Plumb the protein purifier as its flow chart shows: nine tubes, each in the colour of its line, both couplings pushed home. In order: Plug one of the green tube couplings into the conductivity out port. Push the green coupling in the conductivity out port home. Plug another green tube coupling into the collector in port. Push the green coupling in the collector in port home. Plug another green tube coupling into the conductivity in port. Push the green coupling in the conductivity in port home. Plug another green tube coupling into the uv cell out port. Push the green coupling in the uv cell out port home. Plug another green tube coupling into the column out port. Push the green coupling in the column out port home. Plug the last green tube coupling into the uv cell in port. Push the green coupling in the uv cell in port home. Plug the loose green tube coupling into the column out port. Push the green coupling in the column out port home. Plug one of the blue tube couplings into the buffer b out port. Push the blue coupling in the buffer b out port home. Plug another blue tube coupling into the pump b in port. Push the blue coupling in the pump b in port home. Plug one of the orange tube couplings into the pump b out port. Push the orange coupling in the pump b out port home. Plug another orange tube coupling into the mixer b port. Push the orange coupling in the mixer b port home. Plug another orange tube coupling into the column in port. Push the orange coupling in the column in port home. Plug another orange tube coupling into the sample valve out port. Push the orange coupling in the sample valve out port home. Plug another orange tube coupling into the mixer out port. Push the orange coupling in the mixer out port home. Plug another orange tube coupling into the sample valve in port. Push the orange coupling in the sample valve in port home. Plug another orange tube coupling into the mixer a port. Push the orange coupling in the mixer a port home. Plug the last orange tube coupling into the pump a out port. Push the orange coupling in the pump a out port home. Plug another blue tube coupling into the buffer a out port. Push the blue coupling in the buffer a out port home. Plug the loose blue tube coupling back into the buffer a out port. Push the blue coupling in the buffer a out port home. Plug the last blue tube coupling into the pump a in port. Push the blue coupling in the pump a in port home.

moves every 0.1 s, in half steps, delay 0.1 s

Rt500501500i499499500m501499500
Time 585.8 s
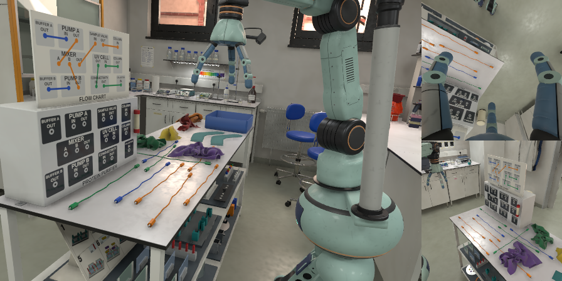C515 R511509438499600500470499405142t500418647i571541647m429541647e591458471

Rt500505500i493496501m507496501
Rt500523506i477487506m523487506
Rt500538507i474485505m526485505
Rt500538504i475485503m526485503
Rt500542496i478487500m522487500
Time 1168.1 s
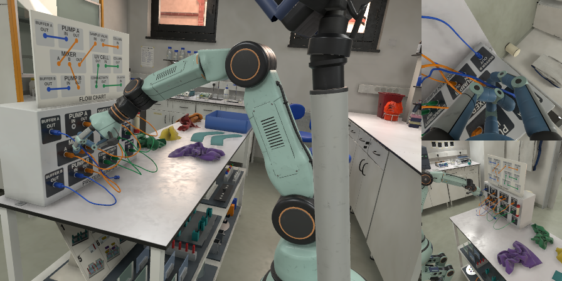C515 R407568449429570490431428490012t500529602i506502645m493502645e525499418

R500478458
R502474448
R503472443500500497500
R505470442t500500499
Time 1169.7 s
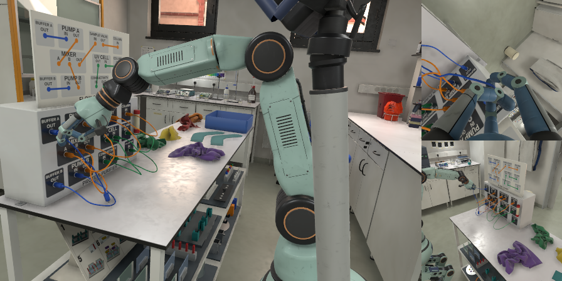C515 R408556426432572490428431490012t500528602i505502644m492502646e533495411

R500480489
R500468483
R500458477
R500454475
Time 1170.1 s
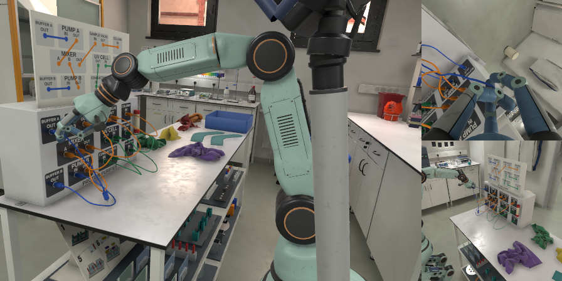C515 R408552425432572490428431490013t500529602i504502644m489502646e534495410

R502454476501500499500
R502456476
R503458477501498501500
R504464482
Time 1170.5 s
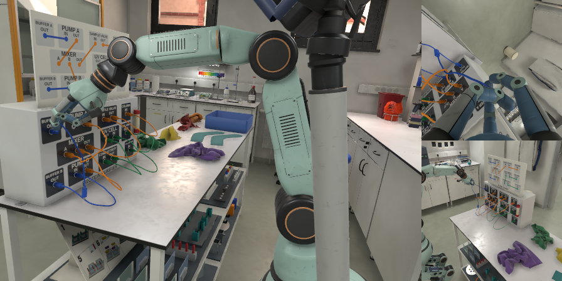C515 R408544421432573491427432490017t500528602i502502643m482502649e535494410

R504470484
R506480486
hold
hold
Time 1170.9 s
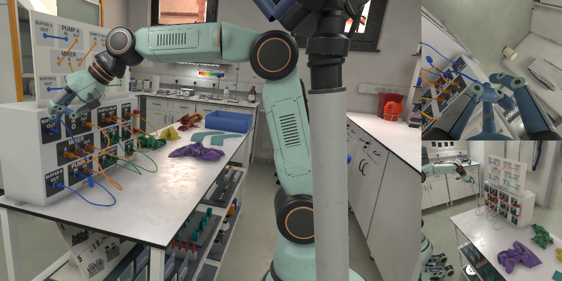C515 R407540419433573490428432490021t500529602i502502643m476501650e535494409

hold
hold
hold
hold
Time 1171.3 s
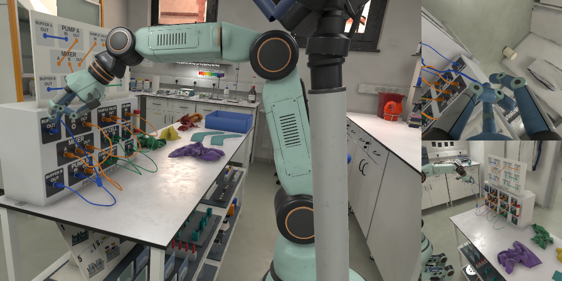C515 R408540419433573490428432490021t500529602i502502643m475501650e535494409

hold
R510498499
R517508506503500500500
R527520513
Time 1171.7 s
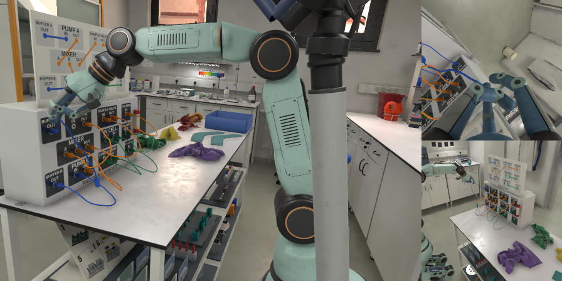C515 R408540419432573490428432490021t500528602i502502643m476502650e536494409

R534528517
R539532520
R542534517
R542534517
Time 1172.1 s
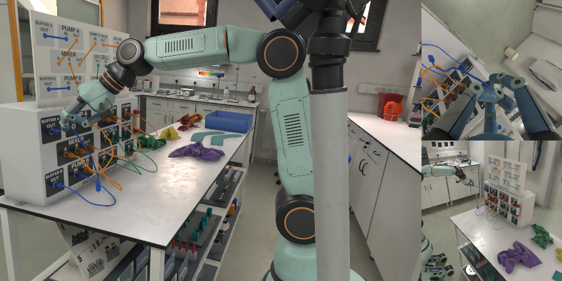C515 R414546423433573491428432490015t500529602i502502643m485504649e540493409

R544536516
R547536516
R547532513
R545530512500500500500
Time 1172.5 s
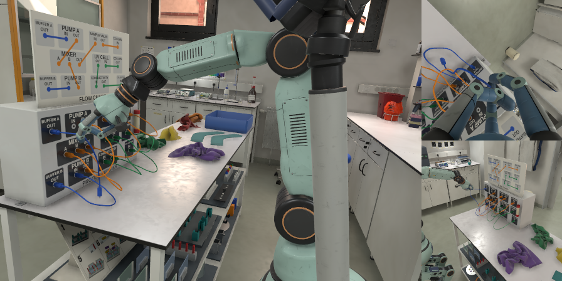C515 R421554427432573491428432489017t500528602i502502643m484509650e545492408

R535528516
R525524514500500500500
R518516510
R510508504
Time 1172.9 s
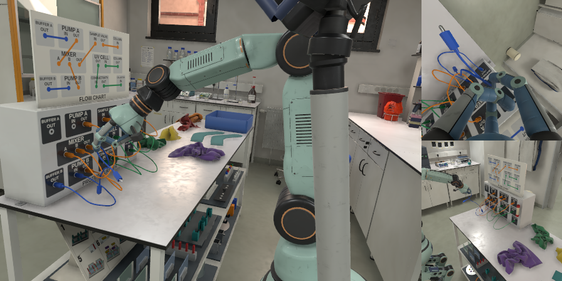C515 R429560430432573490428431489011t500529602i504500643m492504646e550491406

hold
hold
hold
hold
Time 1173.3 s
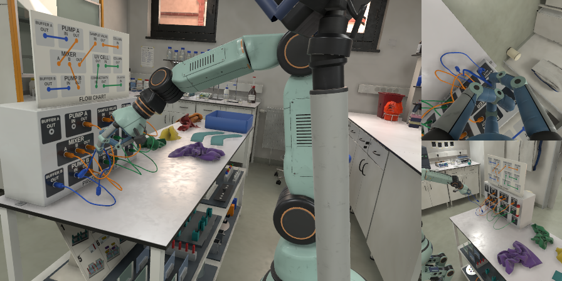C515 R431561431432573491428431489011t500529602i504500643m492504646e550491406

hold
hold
R501500501
hold
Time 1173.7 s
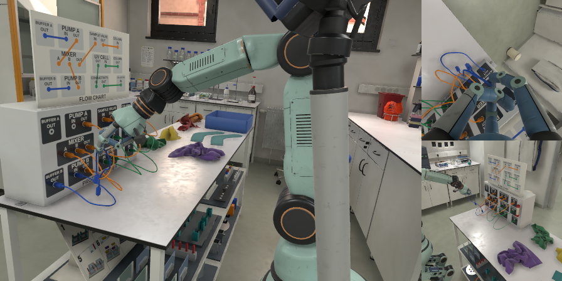C515 R431561431432573491428431489011t500528602i504500643m492504646e550491406

hold
hold
hold
hold
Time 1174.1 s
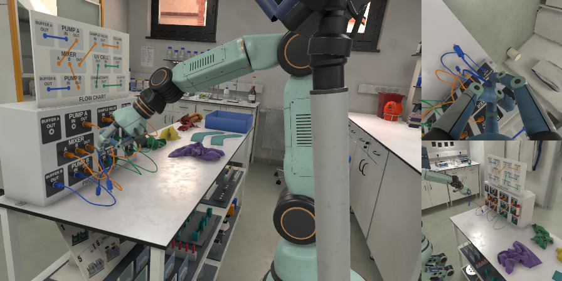C515 R431561431432573491428431489011t500529602i504500643m492504646e550491406

hold
hold
hold
hold
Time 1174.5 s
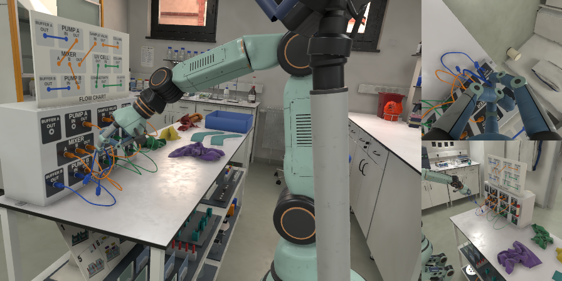C515 R431561431432573491428431489011t500528602i504500643m492504646e550491406

hold
hold
hold
hold
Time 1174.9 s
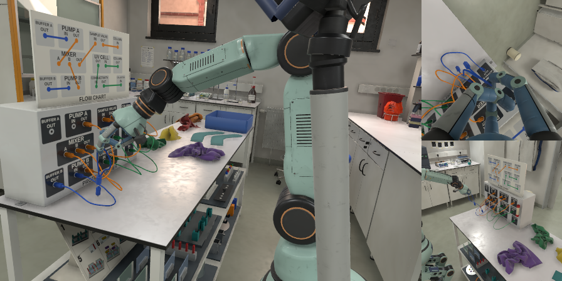C515 R431561431432573491428431489011t500529602i504500643m492504646e550491406

hold
hold
hold
hold
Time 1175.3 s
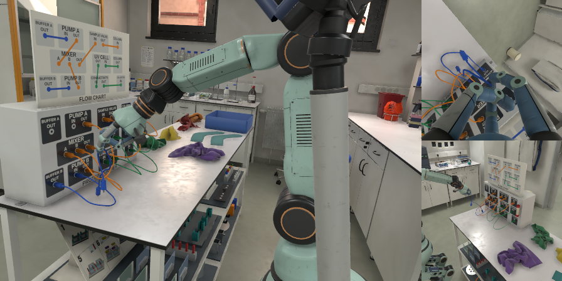C515 R431561431432573491428431489011t500529602i504500643m492504646e550491406

hold
hold
hold
hold
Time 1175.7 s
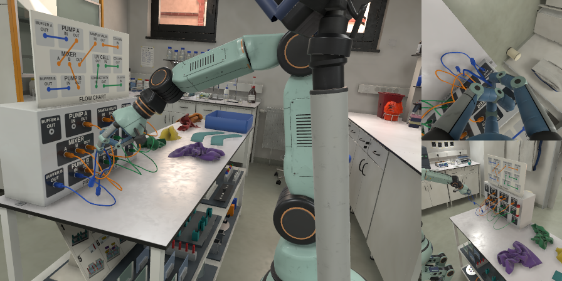C515 R431561431432573491428431489011t500528602i504500643m492504646e550491406

hold
hold
hold
hold
